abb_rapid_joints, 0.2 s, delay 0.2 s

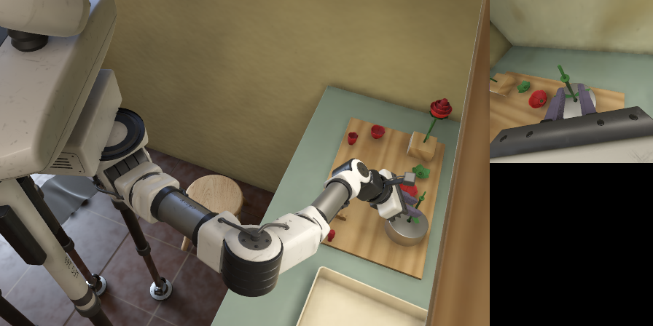R joints 44 102 -108 106 -142 49 86, 904 70 121, 80 8 -59, 10 -99 0, 26. Torso joints 611. Base. Camera 527 -522 998, -4 62 -78, 100 7 0
MoveAbsJ [43.6,102.0,-108.3,105.7,-142.4,48.7,86.4], vmax, fine, tool0;
g_MoveTo 25.5;
Set_torso [611.1];
Set_base [0.0,0.0,0.0];

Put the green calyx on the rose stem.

MoveAbsJ [44.8,103.2,-106.8,111.9,-142.2,51.2,87.4], vmax, fine, tool0;
g_MoveTo 65.5;
